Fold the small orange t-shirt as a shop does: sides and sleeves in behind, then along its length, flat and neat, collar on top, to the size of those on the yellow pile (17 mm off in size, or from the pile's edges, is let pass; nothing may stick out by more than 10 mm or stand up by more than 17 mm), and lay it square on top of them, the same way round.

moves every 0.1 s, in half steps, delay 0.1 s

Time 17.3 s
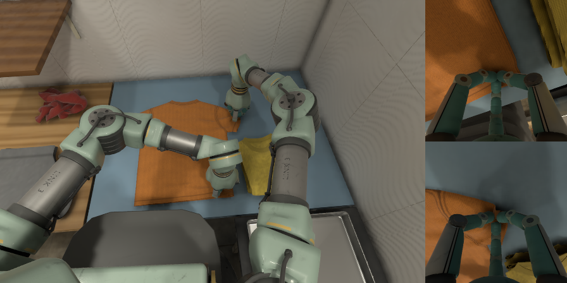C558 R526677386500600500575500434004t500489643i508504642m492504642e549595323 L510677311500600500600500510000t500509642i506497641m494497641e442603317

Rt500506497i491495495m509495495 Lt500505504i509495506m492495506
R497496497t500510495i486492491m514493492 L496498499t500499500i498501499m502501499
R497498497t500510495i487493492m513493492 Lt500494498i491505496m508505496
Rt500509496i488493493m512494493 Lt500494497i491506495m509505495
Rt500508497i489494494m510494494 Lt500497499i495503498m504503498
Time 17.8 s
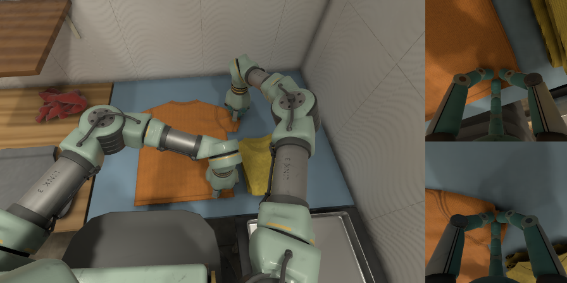C558 R526677386500600500575500434003t500489643i508504643m492504643e549595323 L510677311500600500600500510004t500511645i508496644m492495644e442603317

Rt500510495i487493492m513493492 Lt500499500i497501499m503501499
R497496495t500513493i484490489m516491489 Lt500497499i495502498m504502498
Rt500516491i480488485m520489486 L496498499t500495498i493504496m507503496
R495498496t500519488i476486481m524486481 Lt500490495i487507492m513507492
Ri476486480m524486480
hold
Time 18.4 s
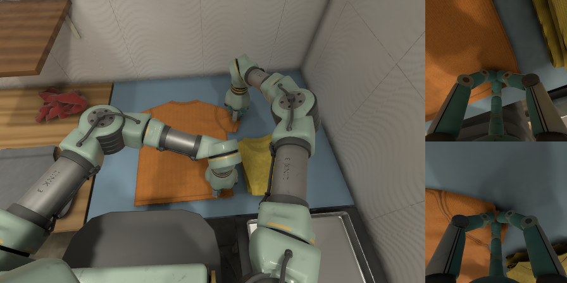C558 R525677386500600500575500434002t500490644i507505643m493504643e549595323 L510677311500600500600500510000t500508644i505498643m494498643e441603317

Rt500519488m524486481 Lt500493496i489506493m511505494
Rt500522485i473484476m527484476 Lt500487493i482509487m517509488
Ri472483475m528484475 L496498499t500486492i481510486m519510487
R497498495t500523485 Lt500479486i473514477m526514477
Lt500478484i472515474m528515475
Lt500477484i471516474m528515474
hold
R497498497
Li471516473
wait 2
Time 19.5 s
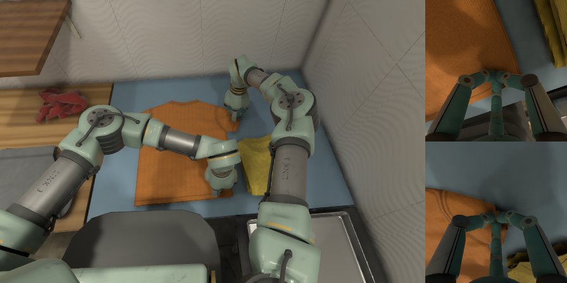C558 R525677386500600500575500434002t500491644i507505643m493505643e549595323 L510677311500600500600500510000t500507644i505498643m495498643e441603317

L498494499
L498490499
L498484499
L497482497
L497480497
L497482497
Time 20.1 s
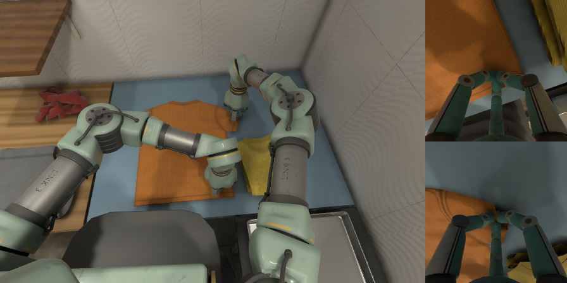C558 R525677386500600500575500434002t500491644i507505643m493505643e549595323 L509675311500600500600500510000t500507644i505498643m495498643e441602318

L498482499t500501503i500499503m499498504
L498486499
L498488499t500500502m500499502
Lt500495500i497501500m504501500e500506500
L499496497t500492496i490505494m510505494
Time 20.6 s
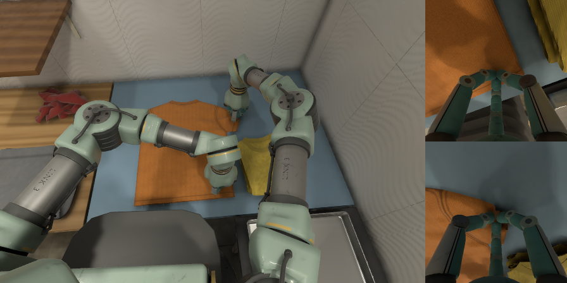C558 R525677386500600500575500434002t500491644i507505643m493505643e549595323 L509672312500600500600500510000t500509647i507496647m493496647e441600318

Lt500490495i487508492m513507492
Lt500496498i494504497m506504497
hold
L499498497500504500500t500499499i497501498m502501498
L501498498500512500500t500510500i508495500m492495500
L503498499500520500500t500516499i519489500m481489500
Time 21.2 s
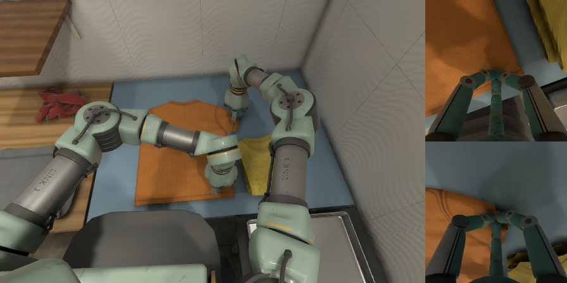C558 R525677386500600500575500434002t500491644i507505643m493505643e549595323 L509673311500600500600500508002t500510647i507496647m492496646e441601318

L504498501500528500500t500520500i521488500m480488500
L504498501500532500500t500516500
L504498501500536500500
L504496499500538500500
L504496499500540500500
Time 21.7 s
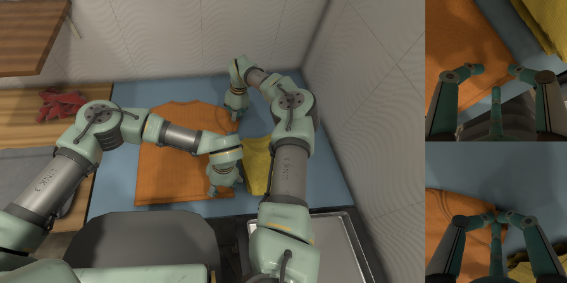C558 R525677386500600500575500434002t500491644i507505643m493505643e549595323 L511673312500600500599500486047t500531647i528484647m473484647e442599317

L506496500501542498500
L506498500500544500500
L506498500500546500500
L506498500500546500500
L506498500500544500500
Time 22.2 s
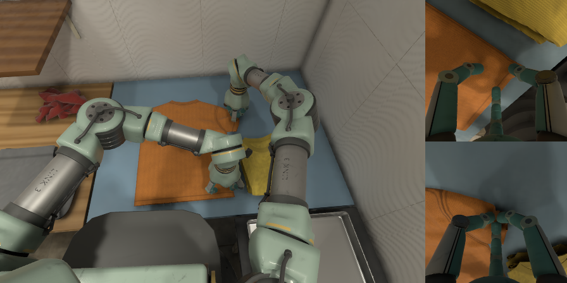C558 R525677386500600500575500434002t500491644i507505643m493505643e549595323 L512673312500600500590500456048t500532647i528484647m472484647e444597317

L506498500500544500500
L506498500500542500500
L506498500500540500500
L504498499501538498500
L504498499501536498500
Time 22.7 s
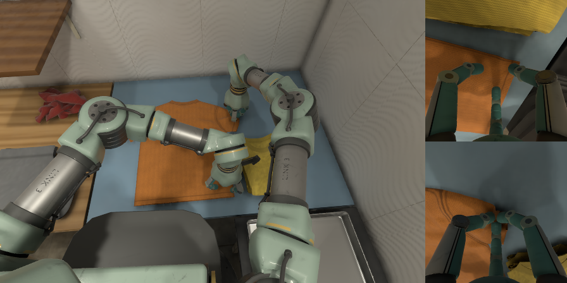C558 R525677386500600500575500434002t500491644i507505643m493505643e549595323 L514673313500600500573500431048t500532647i528484647m472484647e446595316

L504498499500532500500
L503496499500528500500
L503496499500520500500
hold
hold
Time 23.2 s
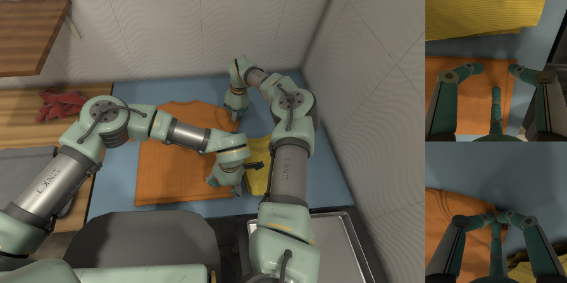C558 R525677386500600500575500434002t500491644i507505643m493505643e549595323 L515673313500600500559500419048t500532647i528484647m472484647e447594316

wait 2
L499502497
L497506497
L497510497
L496512499
L496514499
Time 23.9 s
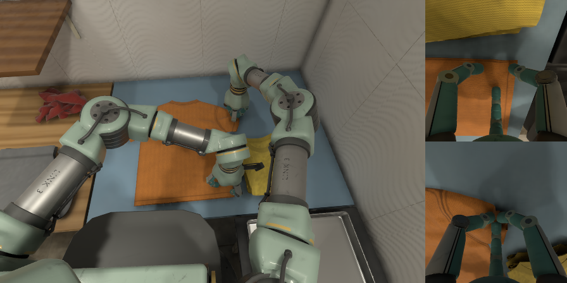C558 R525677386500600500575500434002t500491644i507505643m493505643e549595323 L515674313500600500558500419048t500532647i528484647m472484647e447595316

L496516499
L497514497
L499510497
L499506497
Lt500499500i499501500
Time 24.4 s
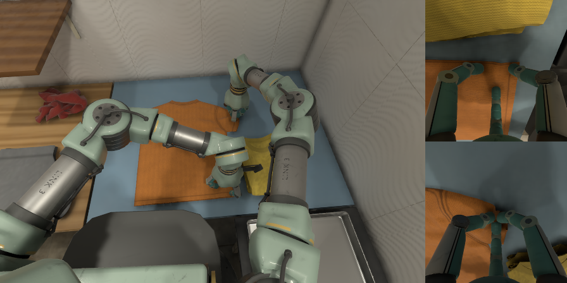C558 R525677386500600500575500434002t500490644i507505643m493505643e549595323 L515677313500600500558500419048t500531647i528484647m473484646e447596316

Lt500495499i495503499m505503499
L496504499t500491497i489506496m510506496
Lt500485495i482511493m518511493
L494502500t500481493i477513489m523513489
Lm517510492
L494498500t500493498i492505497m508504497
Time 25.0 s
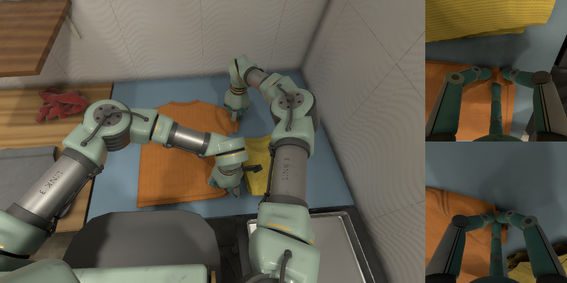C558 R525677386500600500575500434002t500491644i507505643m493505643e549595323 L514678313500600500558500419006t500513641i509495639m491495639e447597316

Lt500500502i499500502m501500502
L494498500t500502502i501498503m499499503
Lt500503502i503497503m497497503
L494498500t500506503i507495504m494496504
Lt500508504i509495505m491494505
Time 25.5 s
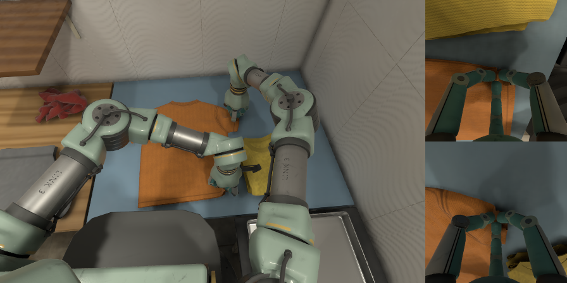C558 R525677386500600500575500434002t500491644i507505643m493505643e549595323 L514678313500600500558500419009t500514643i510494642m490494642e446597316

L494498500t500506503i507496504m493496504
Lt500505503i505497503m494496503
L494502500t500501502i502499502m498499502
Lt500496499i495503498m505503498
L494504498t500488494i485508492m515508492
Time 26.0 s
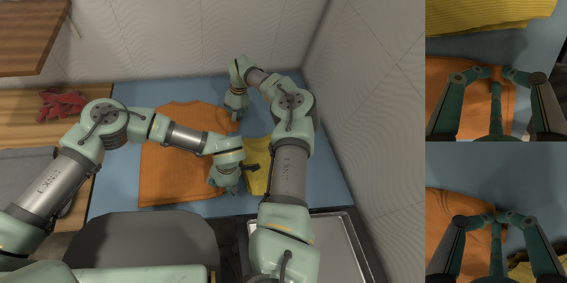C558 R525677386500600500575500434002t500491644i507505643m493505643e549595323 L513677314501600500558500419020t500519646i516491646m484491646e446596316

L494504498t500481490i476513485m523513485e496516501
L494502498t500481489i477513483m523513483e496512501
Li479512484m521511484
L494498500t500482489i476513482m523513482
Lt500480487i474514479m525514479
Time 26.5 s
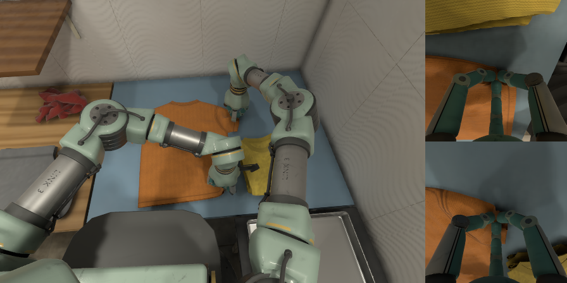C558 R525677386500600500575500434002t500491644i507505643m493505643e548595323 L512678314500600500558500419003t500510642i508496642m492496642e445598317

L494498500
Lt500479487i474515478m526514478
L494498500
hold
Li473515478
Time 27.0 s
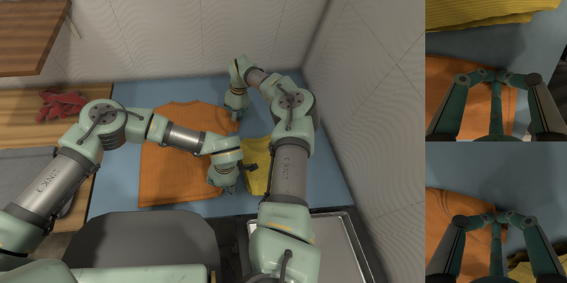C558 R525677386500600500575500434002t500491644i507505643m493505643e548595323 L511678314500600500558500419002t500510643i508496642m492496642e444598317

L496500501
Lt500479486
Li473515477
L496500499
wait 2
R497490497 L497498497
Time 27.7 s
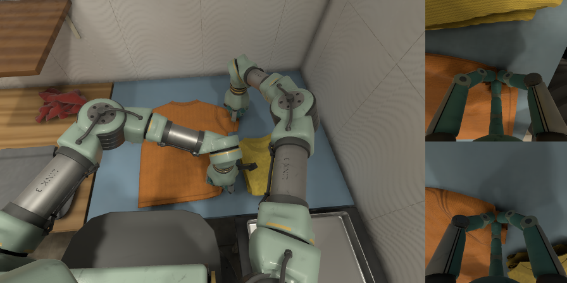C558 R525677386500600500575500434002t500491644i507505643m493505643e548595323 L511678314500600500558500419002t500510643i508496642m492496642e444598317

R495484496 L497496497
R493476496 L497494497
R491472495 L496492499
R489470494501500498500 L495490496501500498500
R487470494501500496500 L494488498501500496500
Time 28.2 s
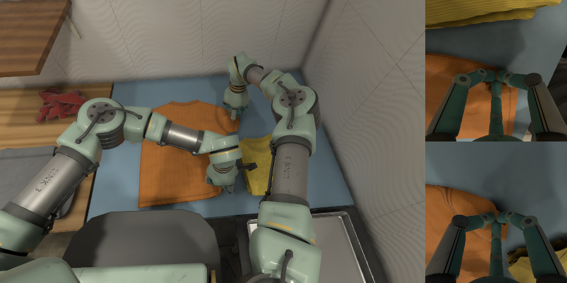C558 R524674386500600500575500434002t500491644i507505643m493505643e549593323 L511677314500600500558500419002t500510643i508496642m492496642e443597317

R483468495504500493500 L493488496501500492500
R480466496506500489500 L492486498502500488500
R477466495506500487500 L490488497502500486500
R475464494506500487500 L490488497503500484500
R471464493507500485500 L490488497501500484500
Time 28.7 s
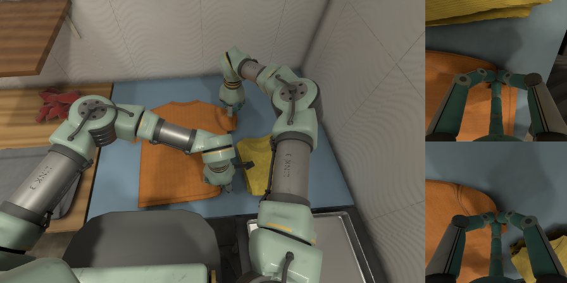C558 R520668386507600503575497434002t500491644i507505643m493505643e547587323 L509675314508600501558496419002t500510643i508496642m492496642e437597319

R469464492507500485500 L490486497501500484500
R465464491507500483500 L489486496501500484500
R463466492507500483500 L487486496502500482500
R459468491507500483500 L487486496502500482500
R454470492505500483500 L487486496502500480500
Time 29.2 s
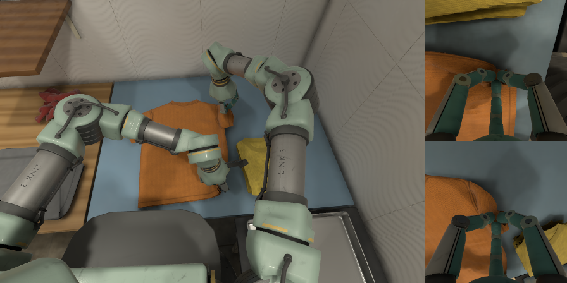C558 R514661385518598508574492434002t500491644i507505643m493505643e541580324 L508673314520598502557490419002t500510643i508496642m492496642e428599321

R452470491508500482500 L485486495502500480500
R451474491508500482500 L485486495502500480500
R449474490508500482500 L483488495502500480500
R447480489508500482500 L485488495502500480500
R447482489508500482500 L482490496502500480500
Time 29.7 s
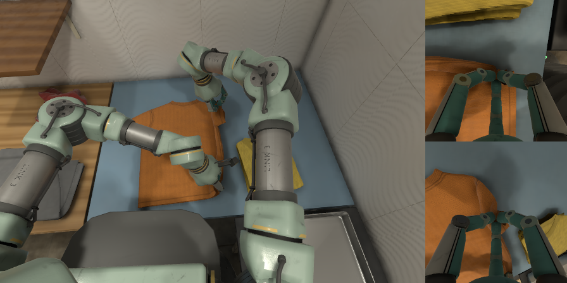C558 R504656383530594513573486433002t500491644i507505643m493505643e530576325 L506670313534594504556483419002t500510643i508496642m492496642e418602321

R444486491508500482500 L482490496500500479500
R444490491508500482500 L482490496500500479500
R444494491508500482500 L483490495502500480500
R445498489508500482500 L485492495502500480500
R447502489508500482500 L485494493502502480500
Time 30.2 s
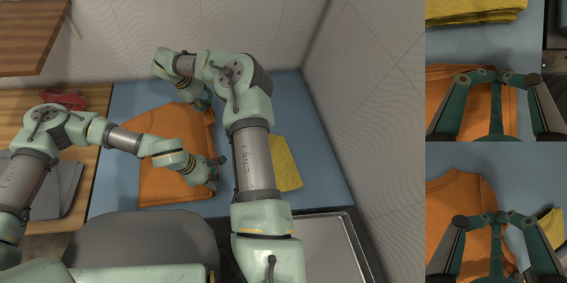C558 R493654382542589519571481432002t500491644i507505643m493505643e515575325 L503668313547588505553476418002t500510643i508496642m492496642e406607320

R447506489508500482500e424534495 L485496495502500480500
R449510490510500482500e426540495 L485496495502500480500
R451514491508500482500e433550491 L487496496502500480500
R455516490508500482500e436552490 L487496496502500480500
R459518491507500483500e438556491 L487500496502500480500
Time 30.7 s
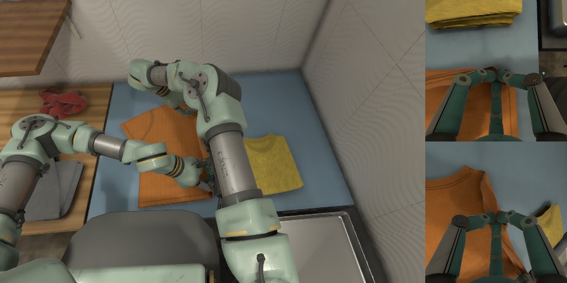C558 R483657381553581523568476431002t500491643i507505643m493505643e501582323 L500668313559580506549470418002t500510643i508496642m492496642e396614318

R461520492507500483500e437558486 L487502496502500482500
R464522493509500484500e442562486 L490502497502500482500
R466524494509500484500e440564483 L490502497502500482500
R473526493507498483500e442564479 L493502496502500482500
R475524494507500485500e443562476 L493502496503500484500
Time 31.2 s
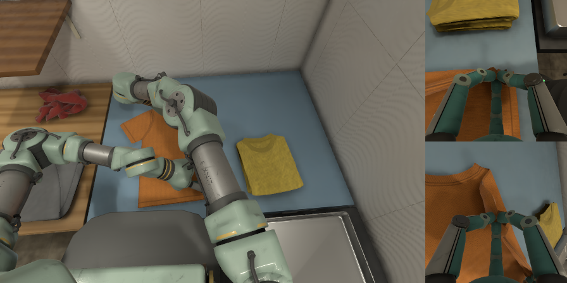C558 R476662380562573528565472429002t500491643i507505643m493505643e490593321 L498668312570571507544465418002t500510643i508496642m493496642e387622313

R479526493507500485500e444562472 L495504496503500484500
R482528492506500489500e450562474 L495506496502500486500
R485524493 L497504497500500485500
R489522494 L497504497502500486500
R491522495 L499504497502500488500
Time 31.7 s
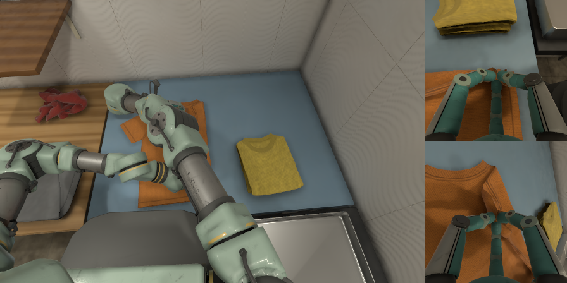C558 R471667379567568530563469429002t500491643i507505643m493505643e481603316 L497669312577564508540461417002t500510643i508496642m493496642e382628309

R493520496 L499504497502500488500
R493520496e478550478 L501502498501500490500
R497516495e484550484 L499504497501500490500
R502512494501500498500
hold
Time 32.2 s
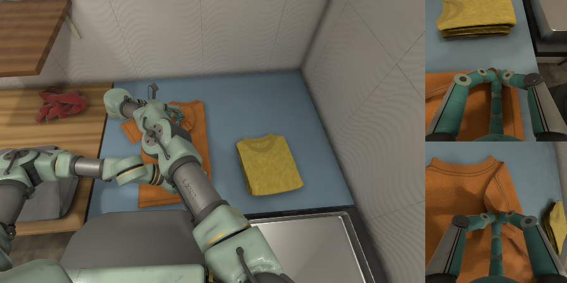C558 R470672379567568530563469429002t500491643i507505643m493505643e477611313 L496670312581557508537459417002t500510643i508496642m493496642e379632305

R506498495
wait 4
L503498497
L505498497
hold
L505498497
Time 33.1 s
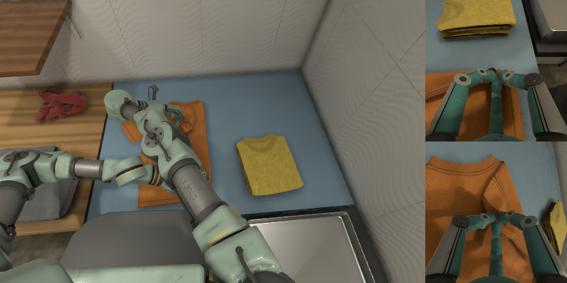C558 R470672379568567530563469428002t500491643i507505643m493505643e477612312 L497670312582557508537459417002t500510643i508496642m493496642e379633305

hold
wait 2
R502494494499500502500t500522485i473483476m527484476
R500494494t500512492i482489486m518489486
R500492494501500504500t500496500i501500499m499500499
R500492494t500485503i514507503m486507503
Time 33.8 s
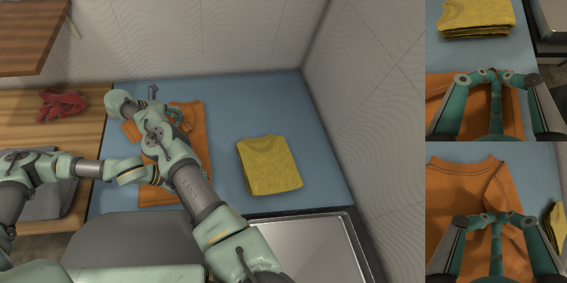C558 R469672379567568530563469429003t500489644i508504643m492504643e477611312 L497670312582557508537459417002t500510643i508496642m493496642e379633305

R500492494501500504500t500484504i516509504m484510504
R500494494t500487503i515509504
R500494494499500504500t500495501i506504502m494504502
R500492494i501501500m499501500
R500492494499498504500t500501500
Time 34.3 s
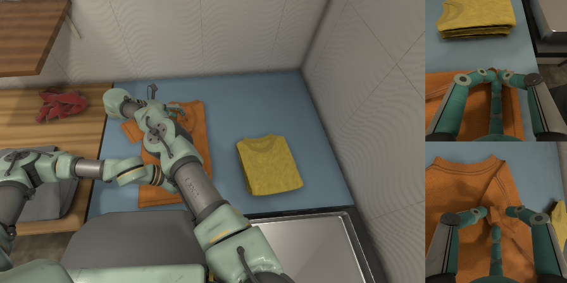C558 R468671379565570530564471429036t500474647i523513647m477513647e478609314 L497670312582557508537459417002t500510643i508496642m493496642e379633305

R500492494
R500494494501498504500
R498492493501500504500t500496500i503502500m497502500
R494490492500500506500t500493500i506503500m494503500
R492488491499500508500i505503500
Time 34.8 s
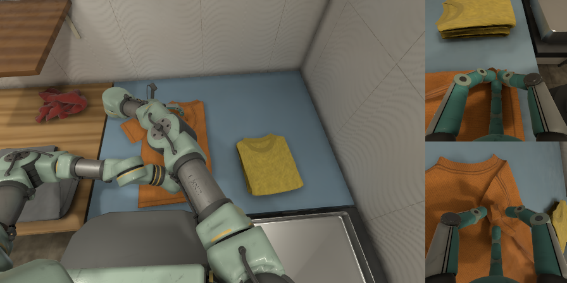C558 R467670378563571530565472429041t500471647i524514647m476514647e481607315 L497670312582557508537459417002t500510643i508496642m493496642e379633305

R488488492499498510500
R484486491498498512500
R480484490498498514500
R478482489499498516500
R478482489498498518500
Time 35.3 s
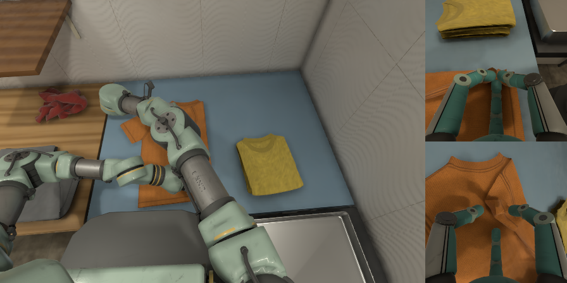C558 R463668377557577530568477430048t500468647i527516647m472516647e484604318 L497670312582557508537459417002t500510643i508496642m493496642e379633305

R476482488498498518500
R476482488498498518500
R476482488498498518500
R475482488498498518500
R476480488496498518500e513484504
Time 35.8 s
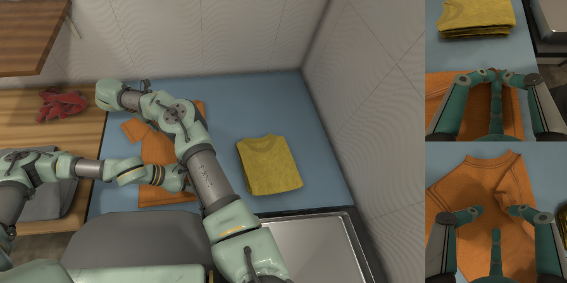C558 R457665375546584530571485432048t500468647i527516647m472516647e488600320 L497670312582557508537459417002t500510643i508496642m493496642e379633305

R478482489496498518500e511486506
R480482490497498516500
R482486490498498514500
R486488491498498512500
hold
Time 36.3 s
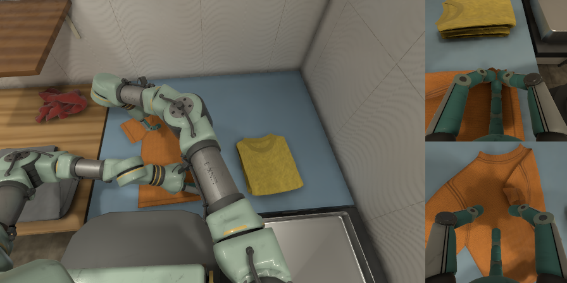C558 R453663374536589529574492433048t500468647i527516647m472516647e491597321 L497670312582557508537459417002t500510643i508496642m493496642e379633305

R497494497501500504500
hold
hold
R503496497
hold
hold
